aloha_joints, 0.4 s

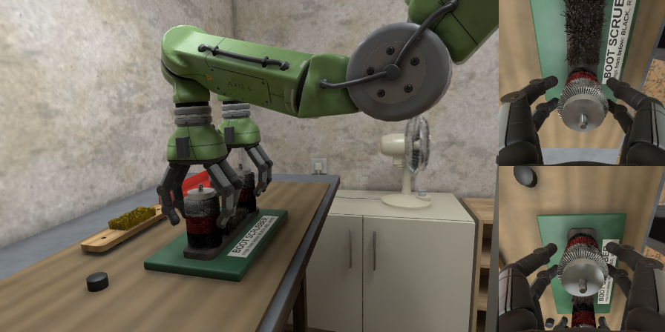R joints -23 -22 57 70 131 133 -26, 419 -53 90, 0 0 -100, -100 -1 1, 68, tips 19 -42 146, 18 42 146, -18 41 146, -18 -42 147. L joints -12 -24 53 78 128 136 141, 419 126 89, -1 0 -100, -100 -1 1, 68, tips 18 42 147, 18 -42 147, -18 -41 147, -18 42 146. Torso joints 845. Base. Camera 151 604 267, 34 -92 -18, -94 -34 -6
[-0.212, -0.420, 0.925, 1.358, 2.242, 2.382, 2.466, 0.54, 0.018, 0.042, 0.147, 0.018, -0.042, 0.147, -0.018, -0.041, 0.147, -0.018, 0.042, 0.146, -0.404, -0.384, 0.998, 1.214, 2.288, 2.317, -0.455, 0.54, 0.019, -0.042, 0.146, 0.018, 0.042, 0.146, -0.018, 0.041, 0.146, -0.018, -0.042, 0.147, 0.845, 0.000, 0.000, 0.000]

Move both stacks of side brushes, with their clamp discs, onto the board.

[-0.211, -0.390, 0.821, 1.372, 2.322, 2.268, 2.541, 0.54, 0.018, 0.042, 0.147, 0.018, -0.042, 0.147, -0.018, -0.042, 0.147, -0.018, 0.042, 0.146, -0.403, -0.358, 0.904, 1.223, 2.360, 2.208, -0.385, 0.54, 0.019, -0.042, 0.146, 0.018, 0.042, 0.146, -0.018, 0.041, 0.146, -0.018, -0.042, 0.147, 0.845, 0.000, 0.000, 0.000]
